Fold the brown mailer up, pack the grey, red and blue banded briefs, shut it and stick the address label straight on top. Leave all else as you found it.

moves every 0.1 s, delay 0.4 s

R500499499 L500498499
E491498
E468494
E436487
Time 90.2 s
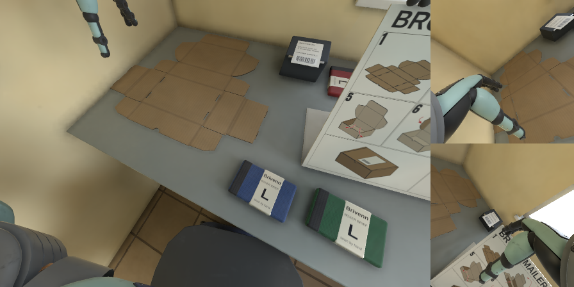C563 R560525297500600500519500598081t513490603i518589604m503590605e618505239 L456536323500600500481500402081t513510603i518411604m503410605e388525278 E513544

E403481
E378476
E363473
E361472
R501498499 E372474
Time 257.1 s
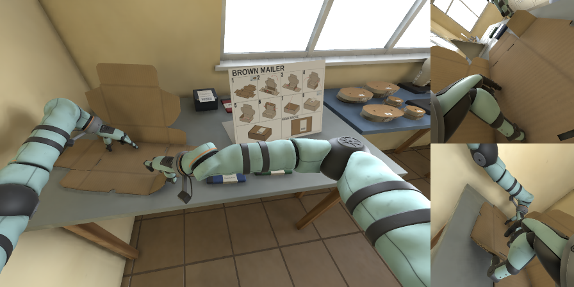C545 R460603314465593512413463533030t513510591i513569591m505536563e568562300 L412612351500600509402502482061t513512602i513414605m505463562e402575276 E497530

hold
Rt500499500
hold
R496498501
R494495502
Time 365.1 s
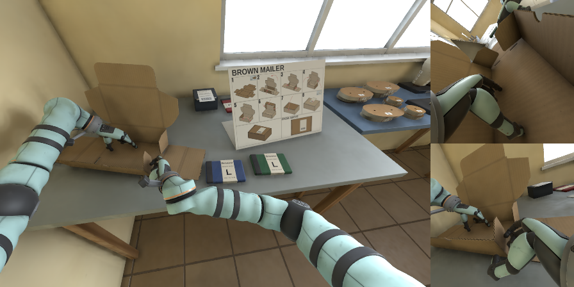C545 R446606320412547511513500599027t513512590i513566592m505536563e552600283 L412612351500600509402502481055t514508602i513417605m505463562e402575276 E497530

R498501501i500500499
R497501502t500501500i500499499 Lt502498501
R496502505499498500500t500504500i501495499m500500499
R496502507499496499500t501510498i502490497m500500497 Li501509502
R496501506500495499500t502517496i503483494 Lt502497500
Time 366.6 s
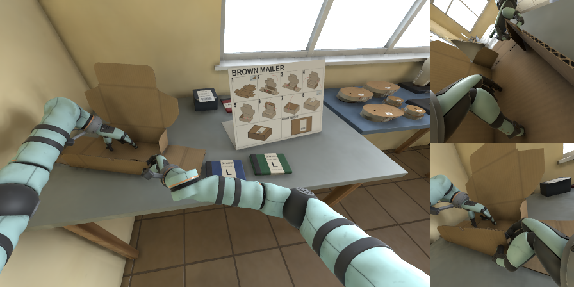C545 R443606322412547499499500600000t514530588i516548589m505537556e554593288 L412612351500600509402502482055t515508603i513418605m505463562e402575276 E497530

R498500502500500500500t500501500m500500502 Lt502497501
R498500503
R498500503m500500502
Rt500501500m500500502 Lt502498500i500508502
Rm500500503
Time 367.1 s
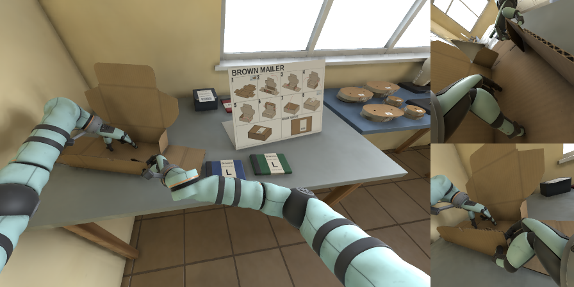C545 R443606322412547499499500600002t515529590i515549590m505537554e554593288 L412612351500600509402502482055t515508603i513418605m505463562e402575276 E497530

Lt503498500
Rm500500502 Lt504498500
Rm500500502 Li501508501
Li501507501
hold
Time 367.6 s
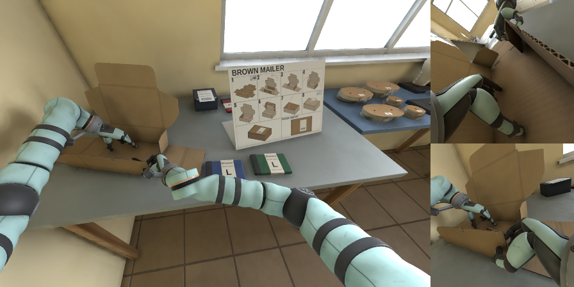C545 R443606322412547499499500600003t514528590i516549591m505537558e554593288 L412612351500600509402501482055t514507603i513418606m505463562e402575276 E497530

Lt503498501i501507501
Rt500501500i499500500
Rm500500501
Lt502498500
hold
Lt503498500i501508501
Lt504498501
Li501509502
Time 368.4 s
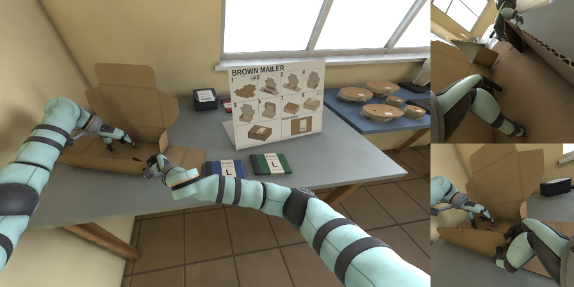C545 R443606322412547499499500600003t514527591i515549591m505537560e554593288 L412612351500600509402501482055t515508603i513418605m505463562e402575276 E497530

Lt503498501
Ri500499500 Lt502497500
hold
Lt503498500
Lt504498500
hold
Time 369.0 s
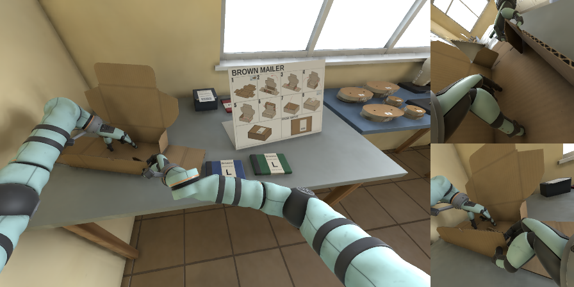C545 R443606322412547499499500600003t514527591i515550592m505537561e554593288 L412612351500600509402502482055t515508603i513418606m505463562e402575276 E497530

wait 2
Lt503498501
Li501508501
hold
Lt502497500
hold
Lt503498500
Lt504498501
R498500503500501500500t500501500
R499501504500502500500t500499500i500501500 Lt502498501i500509502
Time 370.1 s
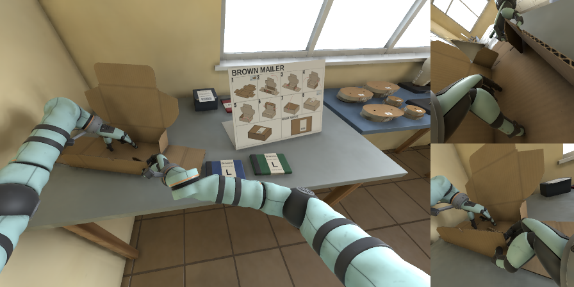C545 R443606322412547499499500600003t514527591i515550592m505537561e554593288 L412612351500600509402502482055t514508603i513417605m505463562e402575276 E497530

R499501505500503500500t500499500
R499501505500504500500t500501500
R499501505500504499500t500501500i500501500
R500501506500504499500t500499499i500503500 Lt503498500i501508501
Rt499493499i499509500
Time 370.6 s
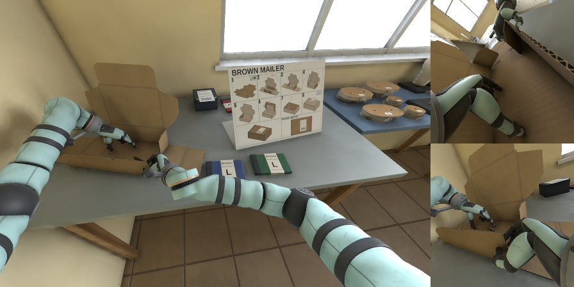C545 R444606323412547500501500600004t514526591i515550592m505537561e554594288 L412612351500600509402501482055t515508603i513418605m505463562e402575276 E497530

Rt498488498i498514500m500500501 Lt504498500
Rt498485497i498514499
Rt498489497 L497516498
Rt499497500
Rt500501500i500501500
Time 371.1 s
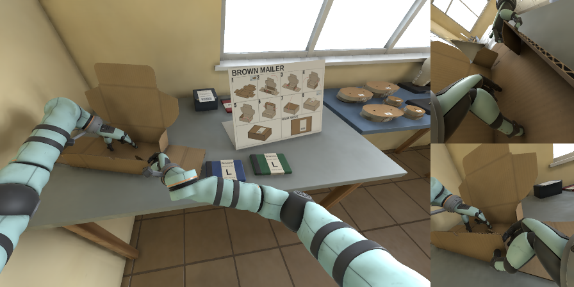C545 R444606325412547506507500600012t515521592i515554592m505537561e553595286 L412612351500600509402501482055t514507603i512418605m505463562e402575276 E497530

R497501501t501502500 Li501508502
R496502502
hold
Li502508501
hold
